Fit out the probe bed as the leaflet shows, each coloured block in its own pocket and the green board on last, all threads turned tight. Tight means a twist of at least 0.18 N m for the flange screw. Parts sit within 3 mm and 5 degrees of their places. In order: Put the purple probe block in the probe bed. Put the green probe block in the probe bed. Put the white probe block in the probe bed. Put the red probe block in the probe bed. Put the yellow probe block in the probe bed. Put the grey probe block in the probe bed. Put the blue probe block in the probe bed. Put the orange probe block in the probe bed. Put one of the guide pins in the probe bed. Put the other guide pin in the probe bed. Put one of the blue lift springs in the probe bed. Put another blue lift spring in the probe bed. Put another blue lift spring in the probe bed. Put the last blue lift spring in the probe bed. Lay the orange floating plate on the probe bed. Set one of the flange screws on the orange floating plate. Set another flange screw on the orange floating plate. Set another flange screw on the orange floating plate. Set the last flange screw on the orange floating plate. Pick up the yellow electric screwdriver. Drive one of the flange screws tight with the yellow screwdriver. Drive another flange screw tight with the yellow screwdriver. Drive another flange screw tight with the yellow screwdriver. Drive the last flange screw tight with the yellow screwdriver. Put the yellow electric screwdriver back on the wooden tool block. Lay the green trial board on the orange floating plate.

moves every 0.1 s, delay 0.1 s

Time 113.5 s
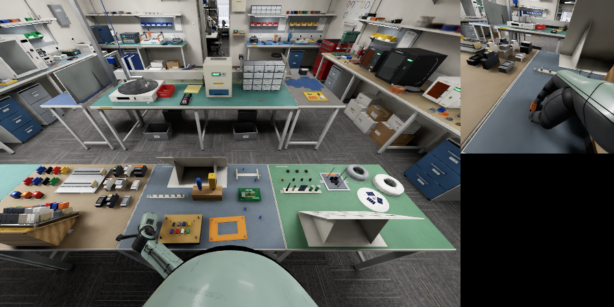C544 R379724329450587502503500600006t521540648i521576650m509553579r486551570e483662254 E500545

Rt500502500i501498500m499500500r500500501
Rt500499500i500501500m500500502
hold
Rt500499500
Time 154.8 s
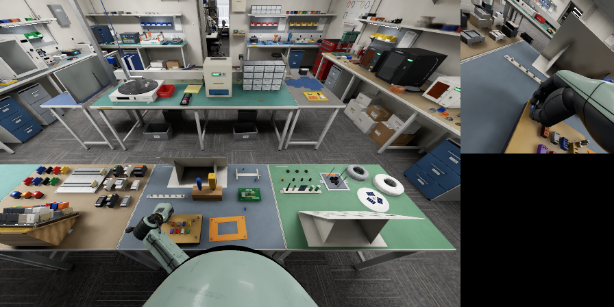C544 R411714337498600504497496600009t520543649i531573650m508569650r486550570e487663254 E500545

R500494500t500489500i500511500m500512500r500499506
R501488500t500490500m500509500r500499507
R504480500i499503500r500499505
R510474502500499500500i499500500
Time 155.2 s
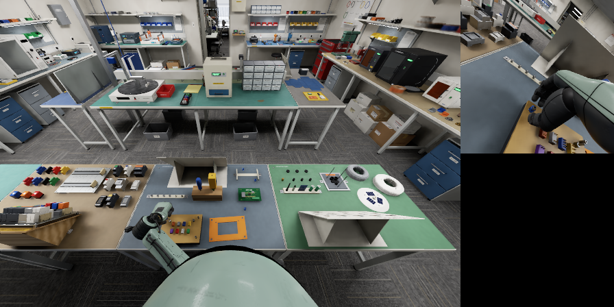C544 R412710337498600504497496600033t520531649i531584650m508582650r486549577e487663253 E500545

R524473504500498500500i500498500r500500502
R538477506499497500500r500500501
R547484508499497500500i500499500
R550489509499498499500
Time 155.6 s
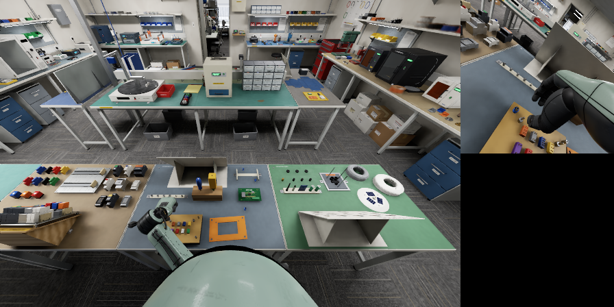C544 R427698340497600504493496600034t520529649i531583650m508583650r486548580e495664250 E500545

R550493509500498499500
R550496508500497499500
R551498508500497499500
R551498509500498499500
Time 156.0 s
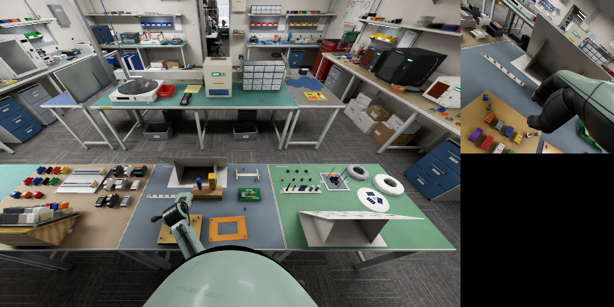C544 R450696344498600503489497599034t520529649i531583650m508583650r486548580e502665243 E500545

R551499509500498499500
R550500509500497499500
R551501508499497499500
R551501509499498499500
